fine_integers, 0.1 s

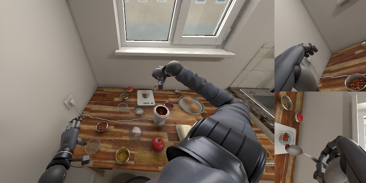R 466 -510 312, 15 -59 -80, 97 23 1, 0, tips 19 36 106, 19 54 108, 7 43 68, -10 41 61, -21 40 55. L 497 44 173, 54 -37 -76, -73 24 -64, 96, tips 15 23 117, 21 -117 117, 4 -117 118, -13 -118 115, -27 -112 97. Base. Head -37 41. Camera 118 -51 682, 60 -45 -66, -60 -80 0
46647,-51018,31195,16011,20177,-5243,0,1854,3561,10615,1879,5376,10814,678,4340,6819,-984,4106,6057,-2110,4030,5465,49734,4410,17326,-15223,22656,-9394,9600,1529,2309,11708,2114,-11680,11743,374,-11713,11847,-1280,-11792,11491,-2735,-11165,9696,0,0,0,-6403,7171

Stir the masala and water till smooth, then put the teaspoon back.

43813,-49762,32557,14568,21273,-4633,0,1989,4041,10348,1917,5025,10610,678,4439,6707,-984,4206,5857,-2110,4030,5364,49666,4443,17325,-15223,22646,-9397,9600,1466,2325,11714,2067,-11748,11689,378,-11716,11841,-1275,-11796,11486,-2829,-11398,9541,-10,-1,-6,-6397,7171
